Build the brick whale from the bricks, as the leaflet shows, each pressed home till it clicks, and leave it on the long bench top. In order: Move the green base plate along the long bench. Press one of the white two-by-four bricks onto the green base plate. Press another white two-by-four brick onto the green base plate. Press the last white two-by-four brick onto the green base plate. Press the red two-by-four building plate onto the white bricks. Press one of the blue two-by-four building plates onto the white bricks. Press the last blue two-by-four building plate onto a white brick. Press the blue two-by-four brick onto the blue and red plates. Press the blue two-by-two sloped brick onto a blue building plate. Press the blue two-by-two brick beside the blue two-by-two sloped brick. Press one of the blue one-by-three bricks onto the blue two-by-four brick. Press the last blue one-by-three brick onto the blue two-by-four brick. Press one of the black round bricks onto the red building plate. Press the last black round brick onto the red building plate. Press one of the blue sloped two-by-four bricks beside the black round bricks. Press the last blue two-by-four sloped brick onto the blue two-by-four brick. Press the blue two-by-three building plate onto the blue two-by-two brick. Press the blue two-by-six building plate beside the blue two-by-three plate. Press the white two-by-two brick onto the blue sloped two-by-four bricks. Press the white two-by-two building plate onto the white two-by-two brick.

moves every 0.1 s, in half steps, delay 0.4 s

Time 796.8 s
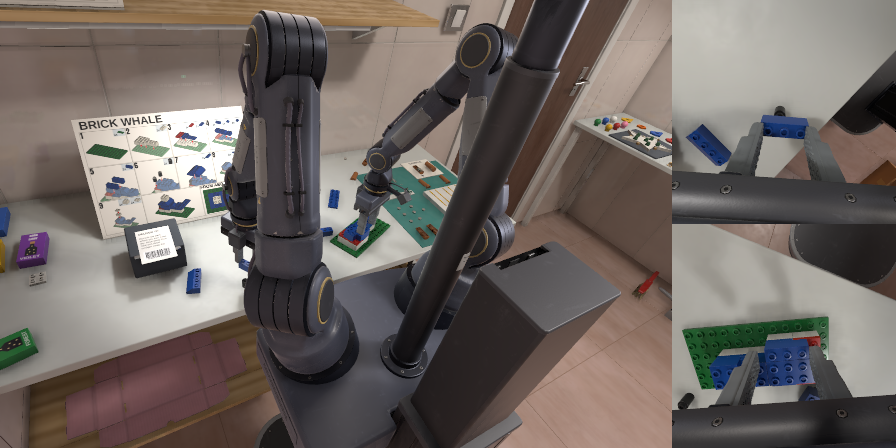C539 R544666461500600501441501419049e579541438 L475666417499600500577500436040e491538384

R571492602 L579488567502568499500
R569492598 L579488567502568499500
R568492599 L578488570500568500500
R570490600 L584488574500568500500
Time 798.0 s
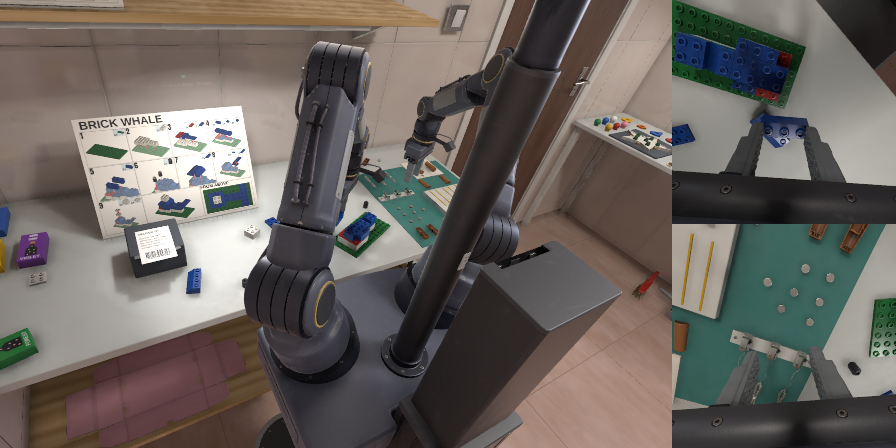C539 R584659520500600500441500419049e598558457 L525660461500600500454500411040e508552404

R516496520 L501508497502502499500
R508496510
hold
R499498498
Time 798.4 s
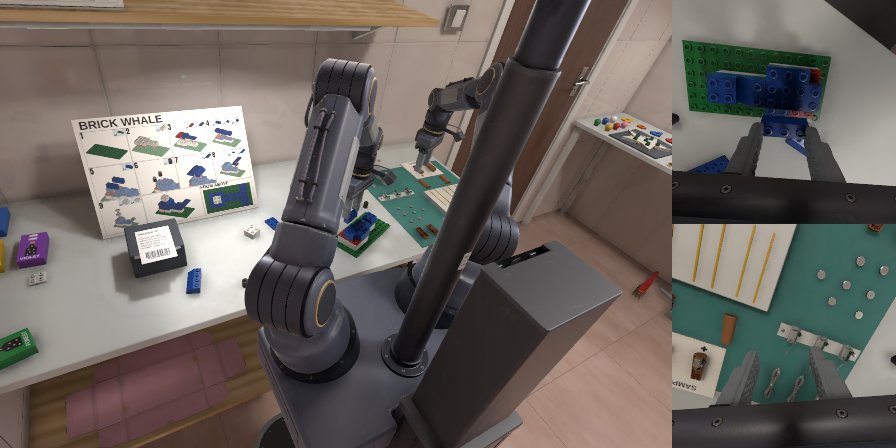C539 R592658533500600500441500419049e599566462 L531665466500600500442500419040e510558408

hold
hold
hold
hold
R497498497 L497498497
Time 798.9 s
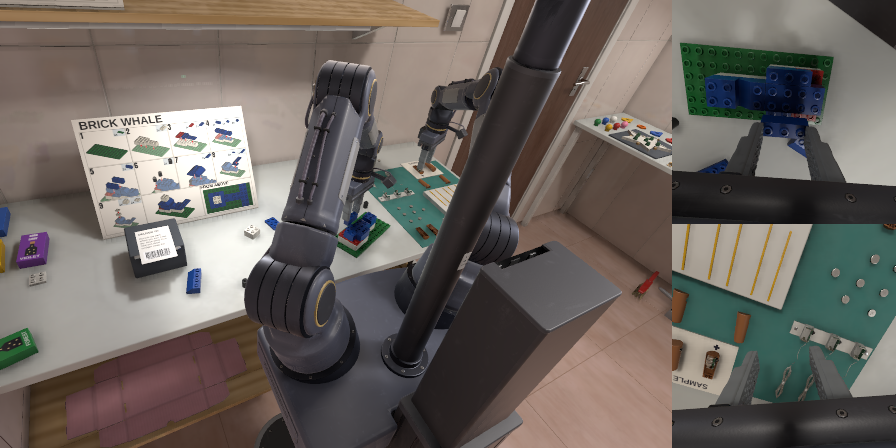C539 R594658536500600500441500419049e599567463 L531666466500600500441500419040e510558408

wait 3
L499504498
L499512498
L499516498500498500500
L501518496
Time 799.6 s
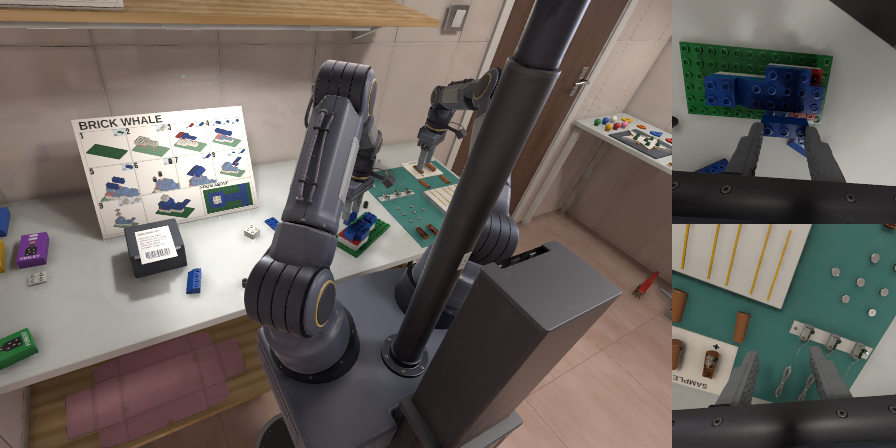C539 R594658536500600500441500419049e599567463 L531666466500600500441500419040e510558408

L501516496
L501514496
L501510497
L499508498
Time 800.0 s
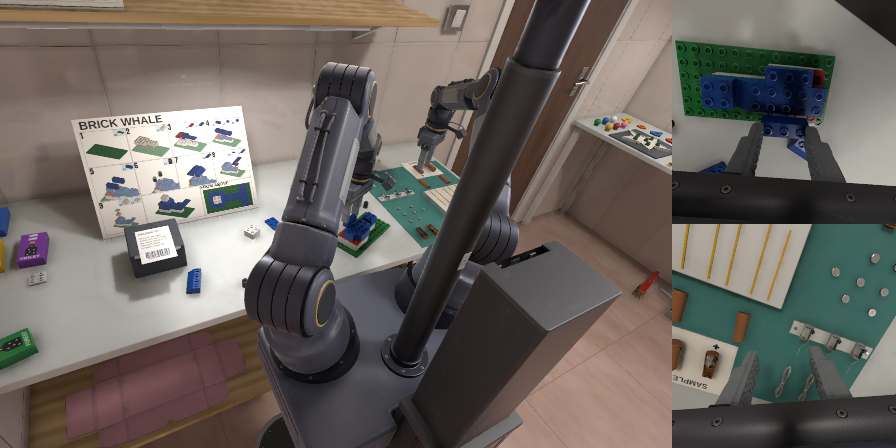C539 R594658536500600500441500419049e599567463 L531669466500600500442500418040e510559410

L499508498
L499508496
L499508496
L499512496
